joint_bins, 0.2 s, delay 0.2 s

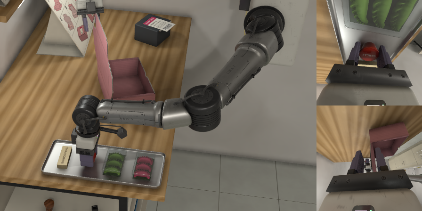R joints 90 -2 -85 39 112 -87 -73, 646 65 172, -20 40 -89, -92 -40 3, 32. L joints 65 67 -72 69 82 -82 3, 527 588 25, 0 0 -100, -3 100 0, 44. Torso joints 273. Base. Camera 201 1727 1123, 9 -79 -60, -99 -15 5

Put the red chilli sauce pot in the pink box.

128 129 128 129 128 128 128 87 137 133 134 140 129 112 134 105 128 128 128 128
